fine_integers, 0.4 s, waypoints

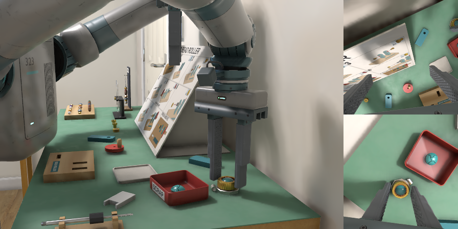R 542 -163 28, 0 0 -100, -75 66 0, 46. L 434 87 235, 0 0 -100, 0 -100 0, 128. Camera 468 -824 275, -5 98 -19, 100 5 0
54166,-16299,2755,-12907,28641,-28,4555,43395,8721,23513,-31407,-21,24,12800

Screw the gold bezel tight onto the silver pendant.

54191,-16323,2694,-25815,17877,-19,4555,43379,8664,23501,-31407,-22,9,12800
